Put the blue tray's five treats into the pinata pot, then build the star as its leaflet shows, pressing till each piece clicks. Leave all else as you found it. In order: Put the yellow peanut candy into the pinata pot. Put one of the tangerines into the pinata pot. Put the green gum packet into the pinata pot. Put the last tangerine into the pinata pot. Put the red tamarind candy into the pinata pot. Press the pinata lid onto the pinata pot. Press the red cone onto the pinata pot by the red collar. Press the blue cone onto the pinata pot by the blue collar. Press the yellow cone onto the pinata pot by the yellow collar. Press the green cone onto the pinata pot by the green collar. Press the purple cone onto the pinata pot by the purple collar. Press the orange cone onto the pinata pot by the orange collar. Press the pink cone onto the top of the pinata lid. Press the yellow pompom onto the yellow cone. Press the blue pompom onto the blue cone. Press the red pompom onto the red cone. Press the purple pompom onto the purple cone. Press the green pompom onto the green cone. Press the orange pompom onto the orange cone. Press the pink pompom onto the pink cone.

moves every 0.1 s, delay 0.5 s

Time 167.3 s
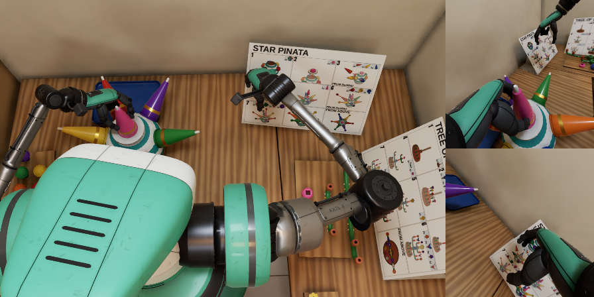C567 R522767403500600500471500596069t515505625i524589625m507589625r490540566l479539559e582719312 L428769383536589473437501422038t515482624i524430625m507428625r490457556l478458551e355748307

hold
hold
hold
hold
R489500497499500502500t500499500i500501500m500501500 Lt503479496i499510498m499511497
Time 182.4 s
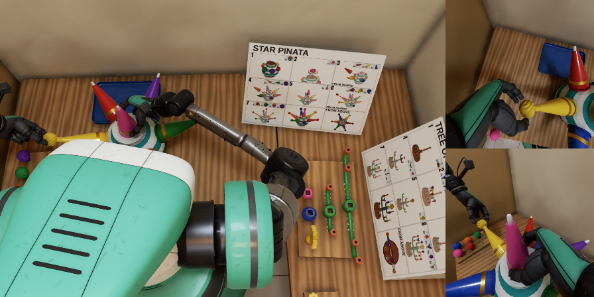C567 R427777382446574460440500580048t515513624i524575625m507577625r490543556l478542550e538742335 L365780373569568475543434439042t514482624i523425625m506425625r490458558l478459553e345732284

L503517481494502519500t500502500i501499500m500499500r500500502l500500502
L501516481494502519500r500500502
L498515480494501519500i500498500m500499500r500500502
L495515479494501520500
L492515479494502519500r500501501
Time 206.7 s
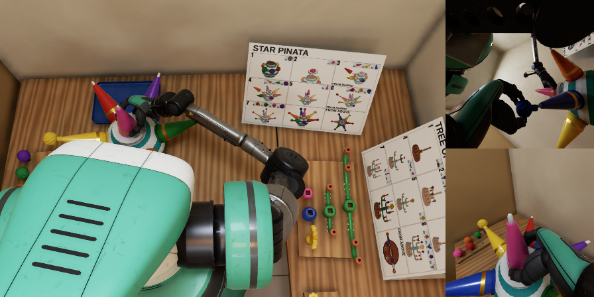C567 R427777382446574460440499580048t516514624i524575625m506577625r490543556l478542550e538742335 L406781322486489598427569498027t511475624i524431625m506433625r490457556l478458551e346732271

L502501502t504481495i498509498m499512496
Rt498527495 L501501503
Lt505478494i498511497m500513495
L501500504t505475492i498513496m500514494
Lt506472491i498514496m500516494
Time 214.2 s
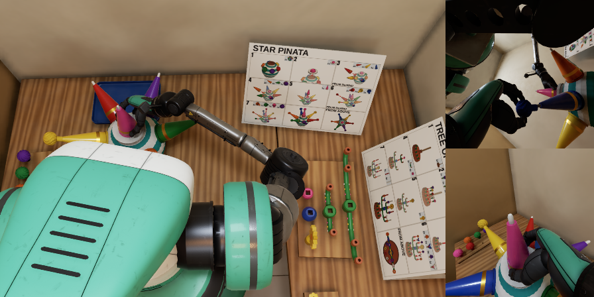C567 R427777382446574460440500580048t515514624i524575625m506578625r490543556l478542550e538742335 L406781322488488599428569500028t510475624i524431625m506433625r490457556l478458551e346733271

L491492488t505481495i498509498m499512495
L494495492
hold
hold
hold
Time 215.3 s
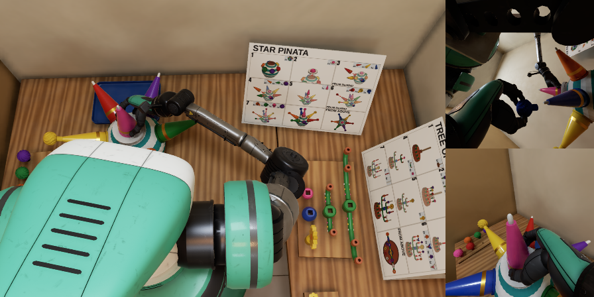C567 R427777382446574460440500580048t515514624i524575625m506577625r490543556l478542550e538742335 L403778317488488599428569499028t512475624i525431625m506434624r490457556l478458551e344729271

L503504509
hold
Lt503477493i498511497m500512495
Lt504474492i498513497m500514495
Lt505472490i498514496m500515494
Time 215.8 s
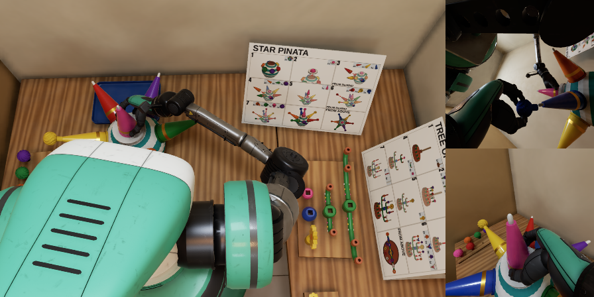C567 R427777382446574460440500580048t515514624i524575625m506577625r490543556l478542550e538742335 L405781321489487599428570501028t512475624i525431625m506434624r490457556l478458551e346732271

L500501503499500500500
L497498498t506472491
L494495492
L492492488t505476493i498512497m501514495
L492492487t504481495i498509498m501511496
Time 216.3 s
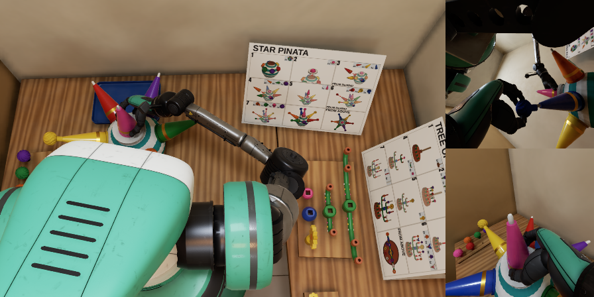C567 R427777382446574460440500580048t515514624i524575625m506578625r490543556l478542550e538742335 L406782322489487599429570501027t510475624i524431625m505433624r490457556l478458551e347733271

L495495492
hold
L500499501
hold
hold
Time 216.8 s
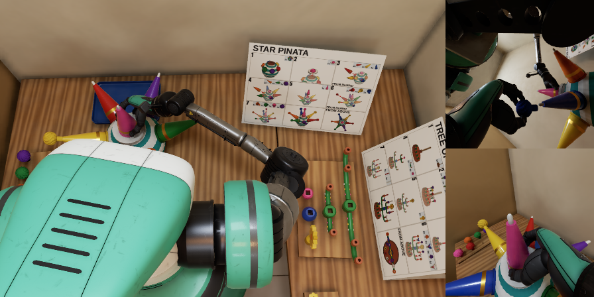C567 R427777382446574459440500580048t515514624i524575625m506577625r490543556l478542550e538742335 L404780320489488599429570501027t511475624i525431625m505434625r490457556l478458551e345731271

hold
L502503504504500498500
L505505508507501497500
L507505510508501496500
L506504509507501497500
L503503506504501498500
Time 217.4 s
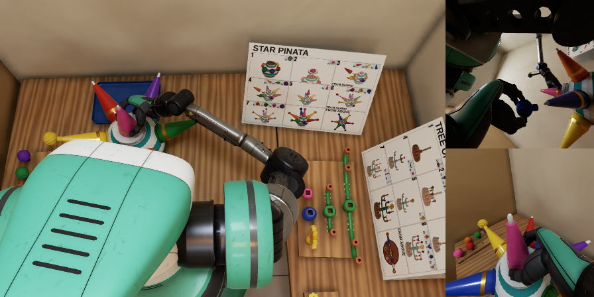C567 R427777382446574460440500580048t515514624i524575625m506577625r490543556l478542550e538742335 L403778317489488599429570501028t511475624i525431625m506433625r490457556l478458551e344729271

hold
L500500501500500500500
hold
hold
L501502503
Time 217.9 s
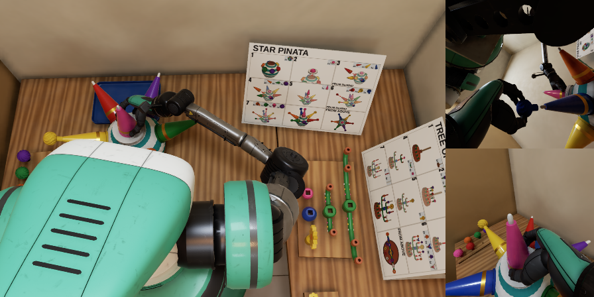C567 R427777382446574460440500580048t515514624i524575625m506577625r490543556l478542550e538742335 L405780321490477597432573510028t511475624i525431625m506433625r490457556l478458551e348736271

L502504506
L502504508
L502503508
L501502505
hold
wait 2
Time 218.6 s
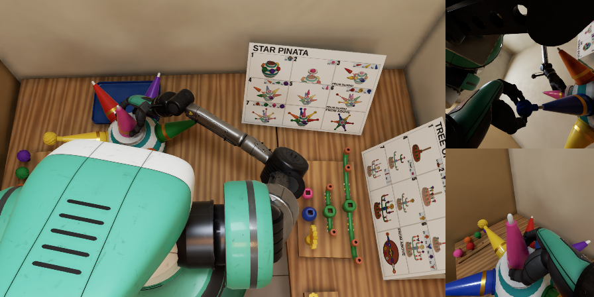C567 R427777382446574460440500580048t515514624i524575625m506577625r490543556l478542550e538742335 L406781322490477597432573510028t511475624i525431625m506433625r490457556l478458551e350737272

L501501504
L503503508
L504504510
L503505510500500500500t504479494i498511497m500512495
L502504510t506477493i498512496m500514494
Lt508473492i498514496m500515495
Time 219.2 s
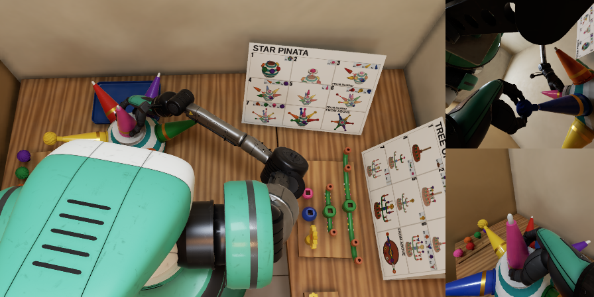C567 R427777382446574460440500580048t515514624i524575625m506577625r490543556l478542550e538742335 L406782324490477597432573510028t511475624i525431625m506433625r490457556l478458551e350738273

Lt508472491i498515496
hold
R500504500t498520497i499490499m501491499
R500501500t499507500i500497500m500497500
R500499500t500499500i500501500m500501500
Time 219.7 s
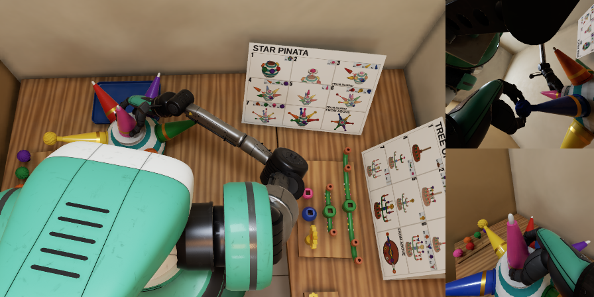C567 R427776382446574460440499580047t515514624i524575625m506578625r490543556l478542550e538742335 L407783325490476597433573511027t509474623i524431625m506432624r490457556l478458551e352740273

Rt500498500
Rt501498500i500501500m500501500
R500500500t501497500i500502500m500501500
R501499501t500495500i500506500m500504500r500499501l500499501
R507492506t500496500i500506500m500504499r500497503l501497503
R514483512t500499500i500503500m500502499r500498506l501498505
R524475517500501498500t500499500i500502500m500501500
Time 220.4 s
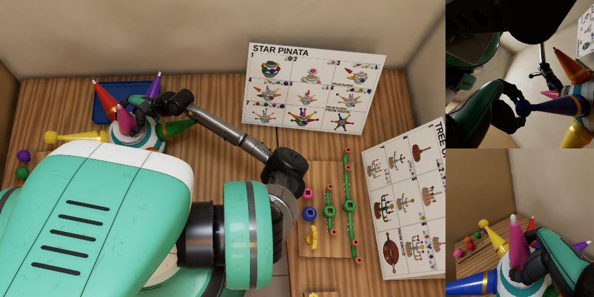C567 R427776382446574460440500580051t514513624i524578625m506581626r490543556l478542550e538742335 L407783326490476597433573511027t509473623i524430625m505432625r490457556l478458551e352740273

R533473518501501496500t500498500i500503500m500502500r500500503l500501504
R545479515503503491500r500500502l500500503
R553489511504504486500t500498500i500503500m500502500r500500502
R557497508505506483500t500498500i500503500m500502500r500500502l500500502
R557500508506506483500t500497500m500502500r500500502
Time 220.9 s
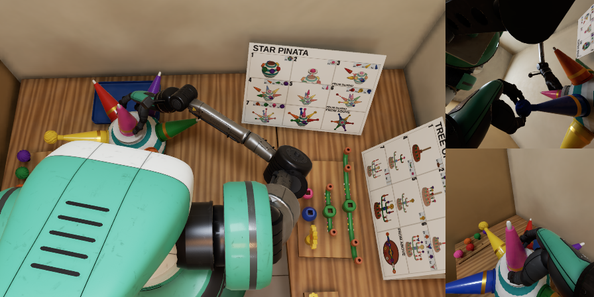C567 R430771384446574460440499580061t515509624i524583625m506585625r490540561l479539554e540740335 L407783326490476597433573511027t509473623i524430625m505432625r490457556l478458551e352740273

R557504508506507484500i500502500m500502500r500500502l500500501
R557506509507507484500
R556508511508507485500
R555510512509507486500
R554511512509508486500
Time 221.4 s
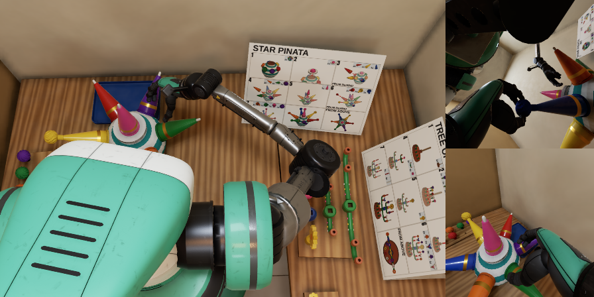C567 R455765390460587469446505584067t515506625i524588625m506588625r490540564l478539559e554731335 L407783326490476597433573511027t509473623i524430625m505432625r490457556l478458551e352740273

R553511512509508486500
R547510511508507488500
R540509509506506490500
R529507507505505493500
R520505506503503495500
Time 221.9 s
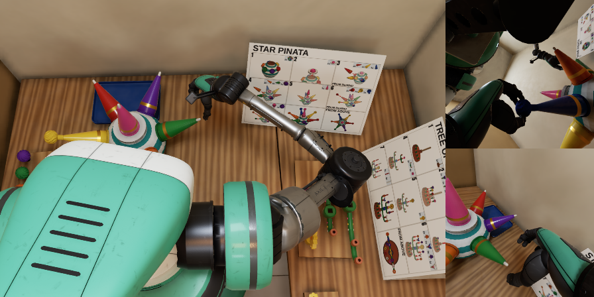C567 R484768395481597486459505591070t515504625i524589625m506589625r490540566l478539559e569722327 L407783326490476597433573511027t509473623i524430625m505432625r490457556l478458551e352740273

R510503504
R504501503
R500501502500500499500
hold
hold
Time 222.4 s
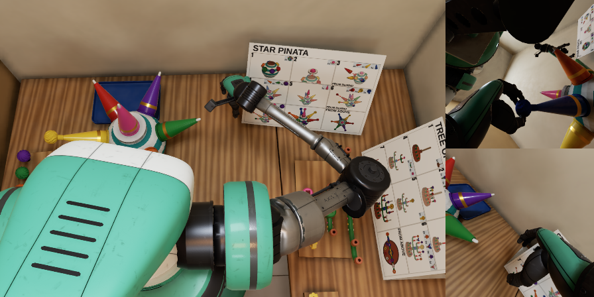C567 R505773399498600500470500595070t515504625i524589625m506589625r490540566l478539559e576717319 L407783326490476597433573511027t509473623i524430625m505432625r490457556l478458551e352740273

hold
hold
hold
R500501503
hold
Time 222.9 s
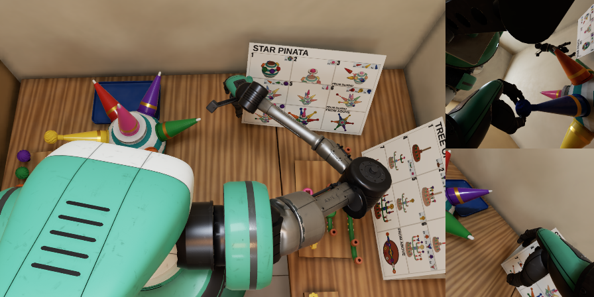C567 R507773400500600500471500596070t515504625i524589625m506589625r490540566l478539559e576717319 L407783326490476597433573511027t509473623i524430625m505432625r490457556l478458551e352740273

R501501503
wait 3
R499501501499500501500
R497501499498501503500
R495501497497501504500
R493501495496501506500
R491501493494502508500
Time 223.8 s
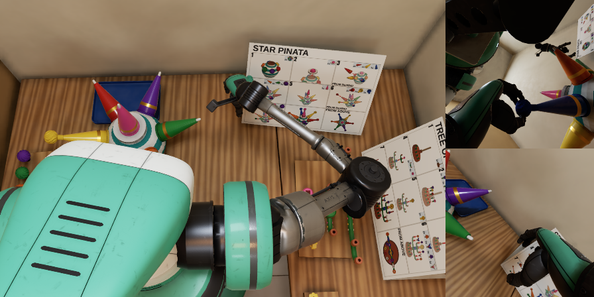C567 R507773401500600500471500596070t515504625i524589625m506589625r490540566l478539559e576717319 L407783326490476597433573511027t509473623i524430625m505432625r490457556l478458551e352740273

R489501491493502510500
R487500489491502512500
R485498487490503514500
R483495486489504515500
R482493485487505517500
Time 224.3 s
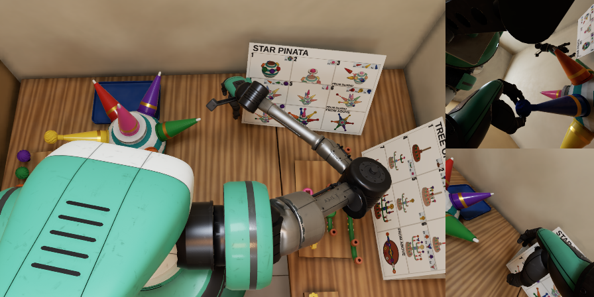C567 R504773398493600496472502596070t515504625i524589625m506589625r490540566l478539559e576717319 L407783326490476597433573511027t509473623i524430625m505432625r490457556l478458551e352740273

R480490484486505519500
R479487484485506520500
R478483484484506521500
R478479485482507523500
R479475486480508524500e503497496
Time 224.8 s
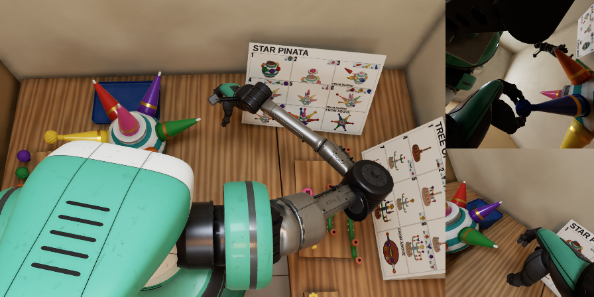C567 R496771391470594481476512596070t515504625i524589625m506589625r490540566l478539559e577717317 L407783326490476597433573511027t509473623i524430625m505432625r490457556l478458551e352740273

R480470489479509525500e504495496
R482466492479510526500e504495496
R485463495477511526500e504497494
R488460498476511527500e503498494
R491458501475511527500e503497494
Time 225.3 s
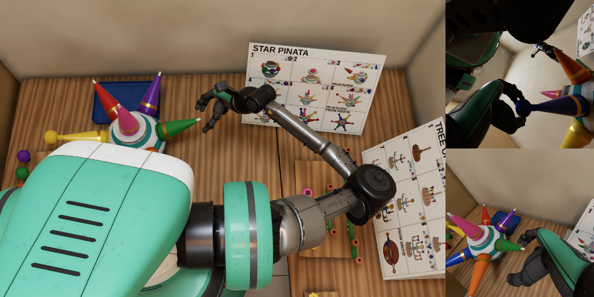C567 R483762381436568463478530593070t515504625i524589625m506589625r490540566l478539559e578717315 L407783326490476597433573511027t509473623i524430625m505432625r490457556l478458551e352740273

R495457506473512528500e503497495
R499456510472513528500e504497494
R504457515471513528500e503497495
R509459519470513528500e503497494
R513462523469513528500e503497494
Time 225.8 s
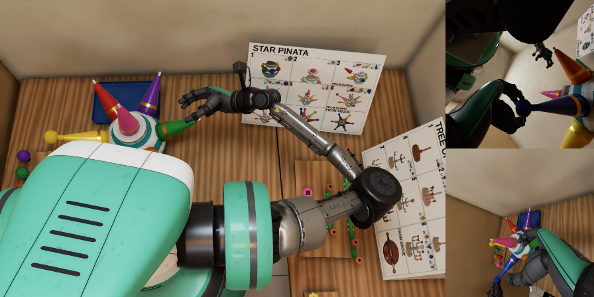C567 R474741377409516461475554580070t515504625i524589625m506589625r490540566l478539559e580715312 L407783326490476597433573511027t509473623i524430625m505432625r490457556l478458551e352740273

R517466525468512528500e503497494
R520470529466513528500e503497495
R523475537461516529500e502498496
R524484544454518531500e501499499
R525495546447519534500
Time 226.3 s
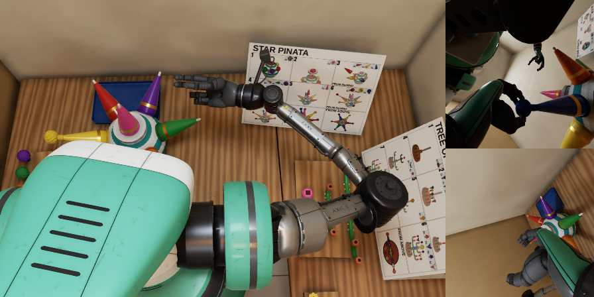C567 R476717384410458489459573554070t515504625i524589625m506590625r490540566l478539559e582713309 L407783326490476597433573511027t509473623i524430625m505432625r490457556l478458551e352740273

R525509543442519535500
R523521536441518534500
R519527527445517532500
R516530518450517530500e496506505
R514531510453518529500e497504505
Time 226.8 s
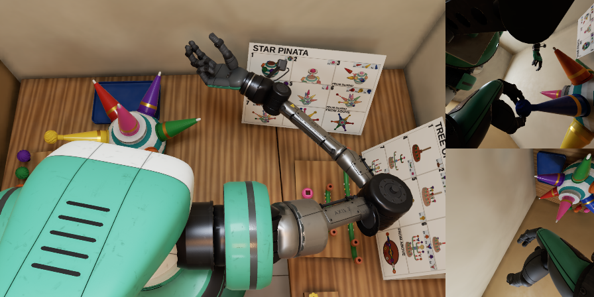C567 R488703404446433551430569518070t515504625i524589625m506590625r490540566l478539559e583711308 L407783326490476597433573511027t509473623i524430625m505432625r490457556l478458551e352740273

R513529504456519528500e497504505 Lt506474491m500516494
R513529499459520527500e497505504
R513526495462521526500e497503504
R513522493465522524500e498502503
R513519490467522522500e498502503
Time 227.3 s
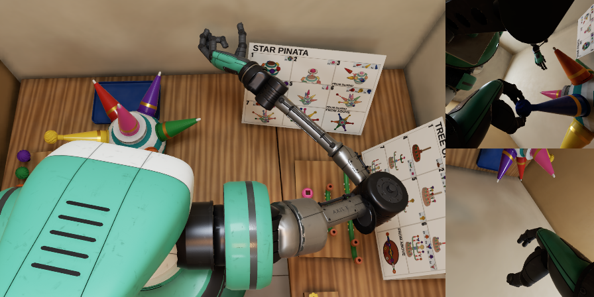C567 R500717419495494600403524496070t515504625i524589625m506590625r490540566l478539559e582713309 L407783326490476597433573511027t509473623i524430625m505432625r490457556l478458551e352740273

R512517488470522520500e498501503
R510515487472522518500
R508512487475522516500
R507510487477521515500
R506508487480520513500
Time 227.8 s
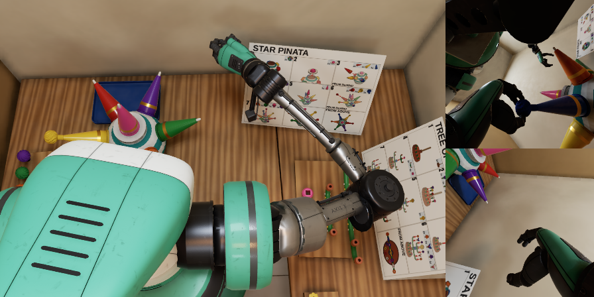C567 R508733415515561578406485529070t515504625i524589625m506590625r490540566l478539559e581715311 L408783327490476597433573511027t509473623i524430625m505432625r490457556l478458551e352740273

R506507487482518512500
R505505488483517510500
R505504490485515508500
R503503492488513506500
R502503493490511505500
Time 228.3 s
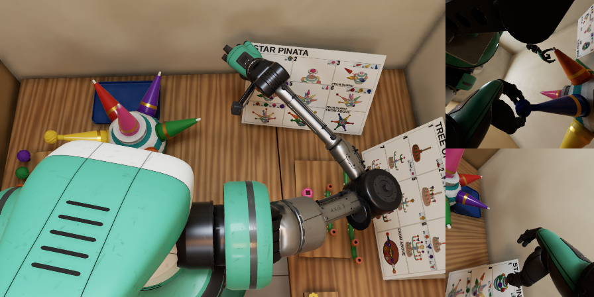C567 R512740406513592536430482569070t515504625i524589625m506590625r490540566l478539559e580716312 L408783327490476597433573511027t509473623i524430625m505432625r490457556l478458551e352740273

R502502494491510504500
R502501496493508503500
R501501498495505503500
R501501499
R501501501499501500500
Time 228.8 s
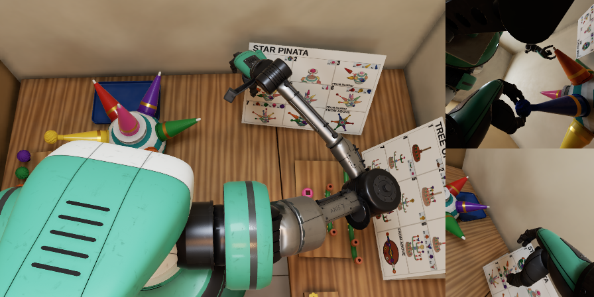C567 R514743399504599509453494588070t515504625i524589625m506590625r490540566l478539559e580716313 L408783327490476597433573511027t509473623i524430625m505432625r490457556l478458551e352740273

hold
hold
hold
L499500501
L498498497t505480494i498512497m501512496
